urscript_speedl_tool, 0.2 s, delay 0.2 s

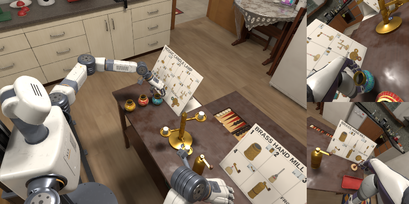R 188 733 258, 0 100 0, 98 0 21, 96, tips 15 -12 123, 21 106 124, 4 106 125, -13 107 122, -28 104 102. L 25 970 987, 0 100 0, -97 0 26, 36, tips 15 -20 124, 24 -71 125, 6 -72 125, -10 -40 63, -21 -39 57. Base. Camera 1044, 0 72 69, 100 0 0

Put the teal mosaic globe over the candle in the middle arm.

speedl(in_tool([0.000, 0.000, 0.000, 0.00, 0.00, 0.00]), a=5) # right
rq_move(0) # right
set_thumb([0.000, 0.000, 0.000]) # right
set_index([0.000, 0.000, 0.000]) # right
set_middle([0.000, 0.000, 0.000]) # right
set_ring([0.000, 0.000, 0.000]) # right
set_little([0.000, 0.000, 0.000]) # right
speedl(in_tool([0.057, -0.032, -0.187, 0.00, 0.00, 0.00]), a=5) # left
rq_move(199) # left
set_thumb([0.004, -0.012, -0.003]) # left
set_index([0.000, 0.007, 0.000]) # left
set_middle([0.000, 0.000, 0.000]) # left
set_ring([0.000, 0.000, -0.013]) # left
set_little([-0.002, 0.002, -0.005]) # left
set_base([0.000, 0.000, 0.00])
